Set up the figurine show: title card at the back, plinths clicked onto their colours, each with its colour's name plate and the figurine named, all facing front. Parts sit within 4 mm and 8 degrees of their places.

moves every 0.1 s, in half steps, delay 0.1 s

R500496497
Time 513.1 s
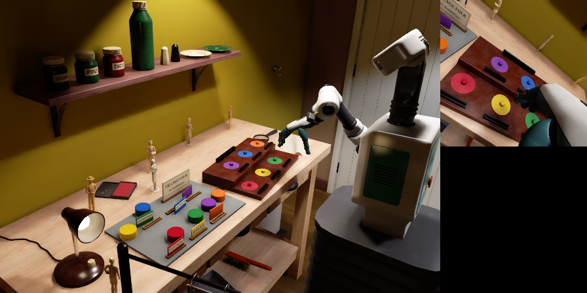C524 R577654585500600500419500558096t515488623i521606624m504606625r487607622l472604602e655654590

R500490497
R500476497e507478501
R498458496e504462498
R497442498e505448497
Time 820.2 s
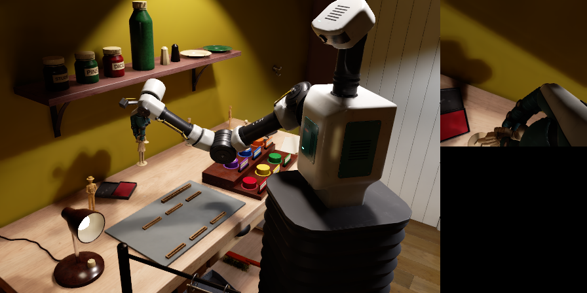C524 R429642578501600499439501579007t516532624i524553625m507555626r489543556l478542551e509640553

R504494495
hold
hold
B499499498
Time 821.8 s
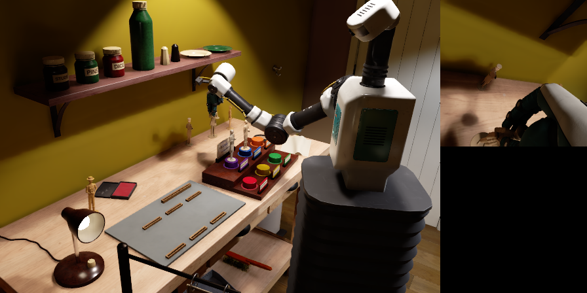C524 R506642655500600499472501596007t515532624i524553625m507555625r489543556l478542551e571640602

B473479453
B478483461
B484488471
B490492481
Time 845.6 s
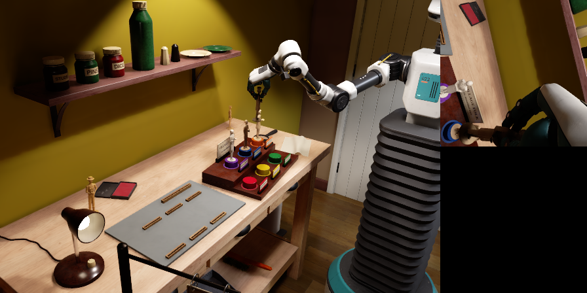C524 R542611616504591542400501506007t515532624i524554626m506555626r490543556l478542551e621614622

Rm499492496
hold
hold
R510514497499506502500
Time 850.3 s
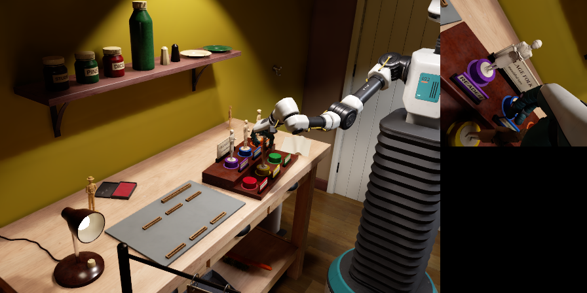C524 R550661607517594529413500550045t515516624i524576625m506576625r490540560l479540555e631632621

Rt500501500r500500502l500500502
hold
Rr500500502l501499502
Rr500500502l500500502
Rr500500502l500500502
Rr500500502l500500501
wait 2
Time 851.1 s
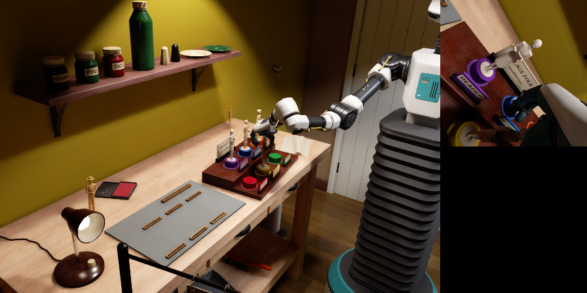C524 R550661607517594529413500550044t515517624i524576625m506577625r490540566l478539559e631632621

hold
R502482501
R502466501
R502440501499496502500
R501422506496492502500
R495418516492482504500
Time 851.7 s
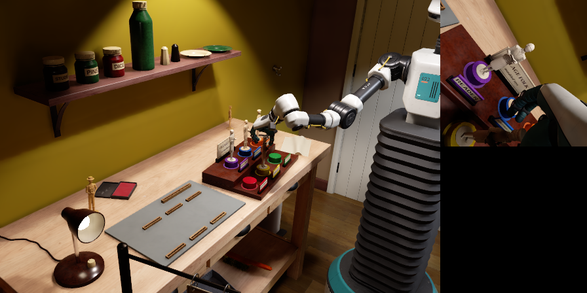C524 R550654607516594529413500549044t515517624i524576625m506577625r490540566l478539559e630630621

R485426529485472506500
R477440543482466506500
R469446549481462505500
R466454552482462504500
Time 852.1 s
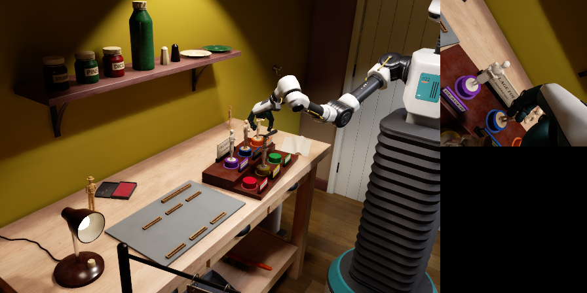C524 R546641613508597522405501532044t515517624i524576625m506577625r490540566l478539559e626632631

R465458554482464504500
R464462556480464502500
R464464556480464502500
R466466552482466501500
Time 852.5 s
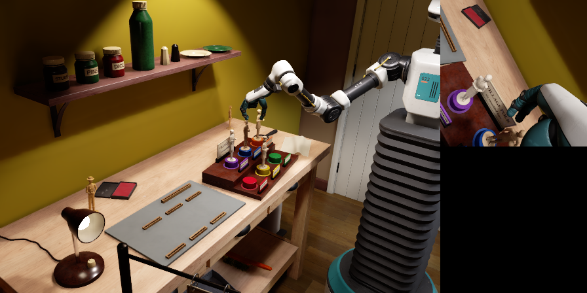C524 R538634623503599511400502507044t515517624i524576625m506577625r490540566l478539559e619631648

R473470545483470499500
R480476532487478500500
R488482521490486500500
R495488509
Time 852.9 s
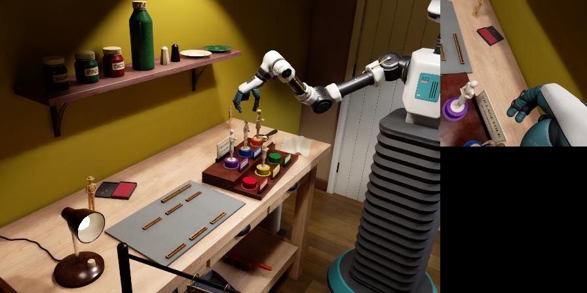C524 R532630631501600502401502489044t515517624i524576625m506577625r490540566l478539559e616626661

hold
R503496500
hold
hold
B500498496
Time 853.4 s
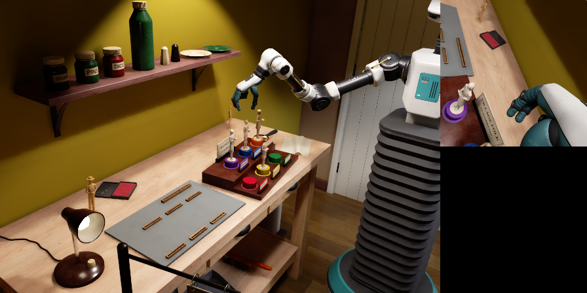C524 R532629631502600500401502487044t515517624i524576625m506577625r490540566l478539559e615626662

B499492485
B498483469
B496475453
B495468441
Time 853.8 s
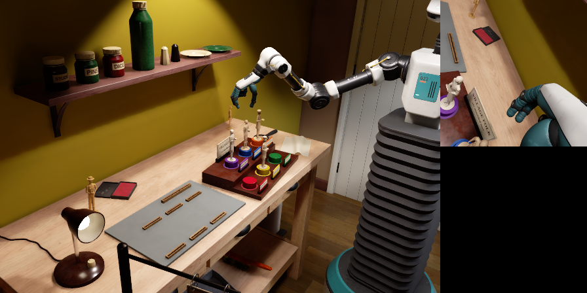C524 R529628646501600500400501493044t515517624i524576625m506577625r490540566l478539559e614625676

B494464433
B494462429
B494463429
B495466435
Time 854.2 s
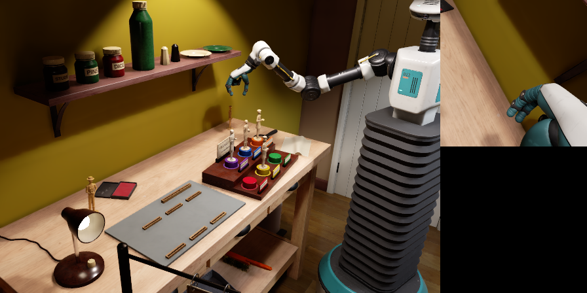C524 R526629698502600499401502513044t515517624i524576625m506577625r490540566l478539559e616626710

B495471444
B496478457
B498486473
hold
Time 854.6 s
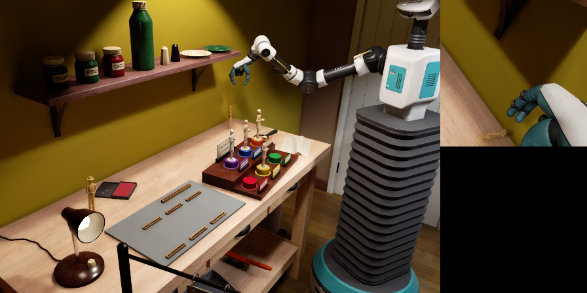C524 R531629737502600499404502528044t515517624i524576625m506577625r490540566l478539559e620626731

hold
hold
hold
hold
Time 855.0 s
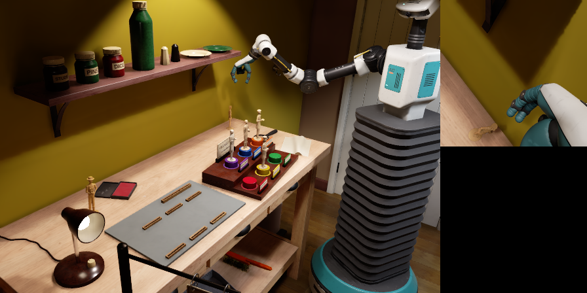C524 R532629737501600500404501529044t515517624i524576625m506577625r490540566l478539559e620626731

hold
hold
hold
hold
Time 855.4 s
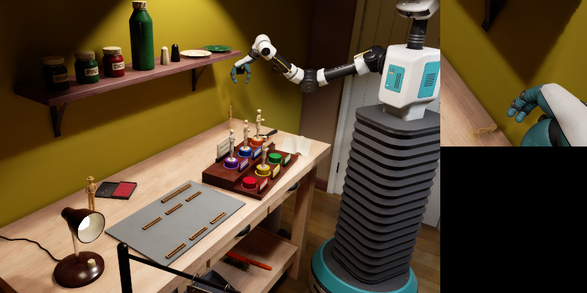C524 R531629738502600499404502529044t515517624i524576625m506577625r490540566l478539559e620626732

hold
hold
R502498501
R498514506500494500500
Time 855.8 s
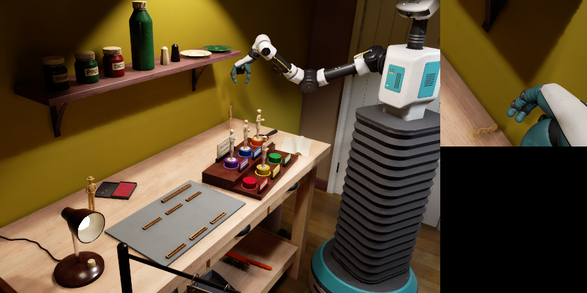C524 R531629738501600499404502529044t515517624i524576625m506577625r490540566l478539559e620626732

R489534511500484500500
R478562518500474500500
R469582526500466500500
R466598530500462500500
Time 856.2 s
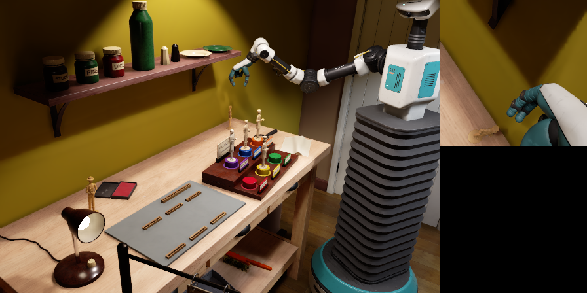C524 R528638741502600500401502517044t515517624i524576625m506577625r490540566l478539559e622626734

R466602530499460502500
R470600525500460503500
R475592519500462503500
R484586510500472503500
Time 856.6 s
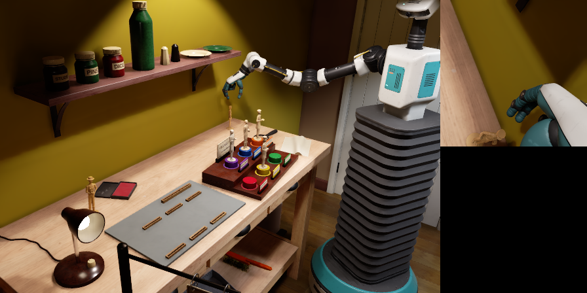C524 R521658746502600500400502491044t515517624i524576625m506577625r490540566l478539559e620625733

R493580505500484503500
R502564501502492501500
R506542499
R504518498
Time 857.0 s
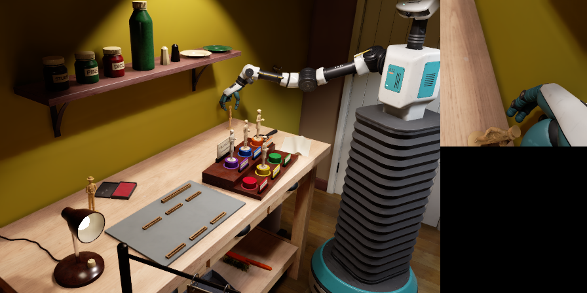C524 R519673748502600500402502480044t515517624i524576625m506577625r490540566l478539559e618623729

hold
hold
hold
hold
hold
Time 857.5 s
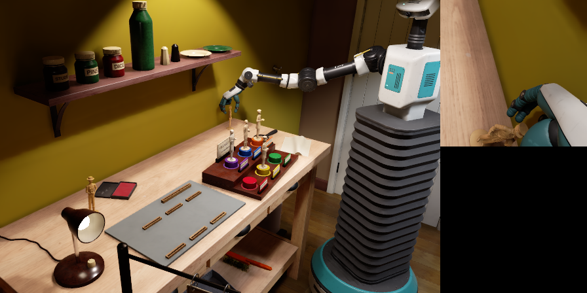C524 R519674748502600501402502480044t515517624i524576625m506577625r490540566l478539559e617623728

R507494498
hold
R508494499
hold
R507494498
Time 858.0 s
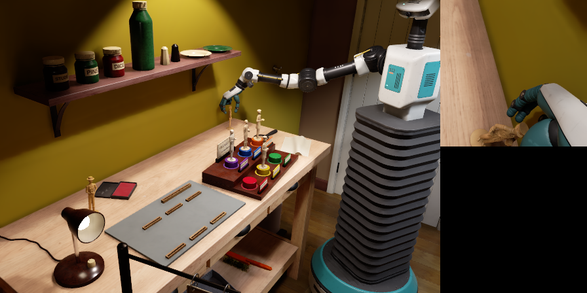C524 R519674748502600501402502480044t515517624i524576625m506577625r490540566l478539559e618624729

hold
Rt500505500i500495500m500495500
hold
Ri500495500m500495500
Rt500504500i500495500m500495500
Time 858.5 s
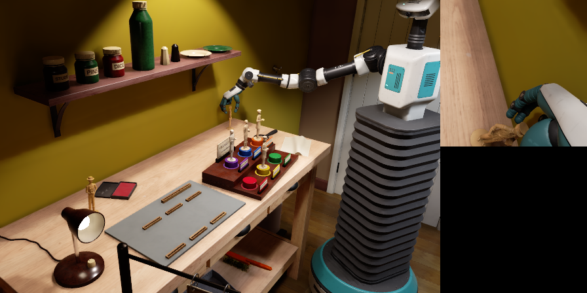C524 R519674748502600501402502480036t515521624i524572625m506572625r490540566l478539559e618624729

Ri500495500m500495500
Rt500503500i500495500m500495500
Rt500504500i500495500m500495500
Rt500504500i500495500m500495500
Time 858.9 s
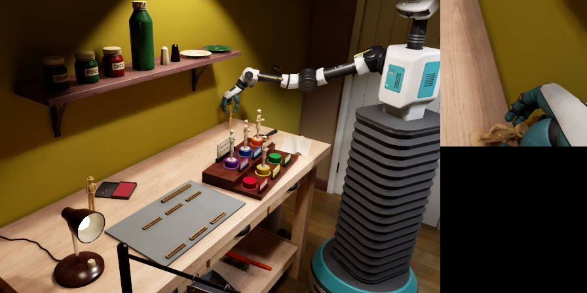C524 R519674748502600501402502480027t515524624i524566625m506567626r490540566l478539559e618624729

Rt500504500i500495500m500495500
Rt500504500i500495500m500494500
Rt500504500i500495500m500494500
Rt500504500i500495500m500494500
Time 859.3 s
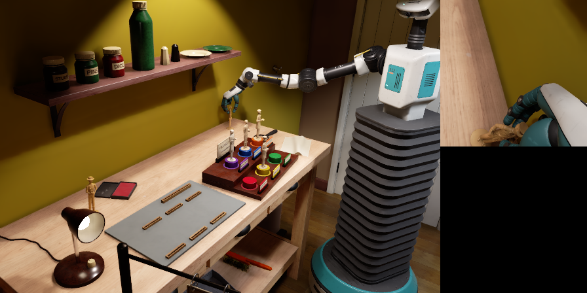C524 R519674748502600501402502480016t515529624i524560625m506560626r490540566l478539559e618624729

Rt500504500i500495500m500494500
Rt499504500i500494500m500494500
Rt499500500i500494500m500499499
Rt500505499i499498499m500498498
